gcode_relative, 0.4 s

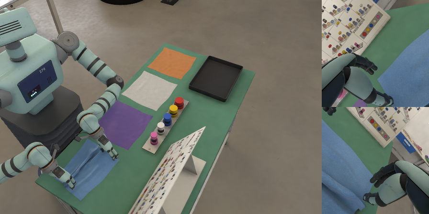R 414 -240 50, 2 0 -100, 100 -6 2, 24, tips 12 21 105, 18 58 106, 3 58 105. L 472 -41 46, 2 0 -100, -100 9 -2, 61, tips 13 -2 105, 17 -77 106, 3 -75 105. Base. Camera 996 -443 1103, -33 56 -76, 86 50 0

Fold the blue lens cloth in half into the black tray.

T1 G91 G1 X37.3 Y-4.5 Z-2.7 A-0.1 B-0.1 C-1.2 S35.6
T1 M100 (thumb) -0.1 -3.1 0.0
T1 M100 (index) 0.0 3.3 0.1
T1 M100 (middle) 0.0 3.6 0.1
T2 G91 G1 X12.4 Y-0.3 Z-3.1 A0.0 B0.0 C0.0 S52.6
T2 M100 (thumb) 0.1 -0.2 0.0
T2 M100 (index) -0.1 0.3 0.1
T2 M100 (middle) 0.0 1.1 0.0
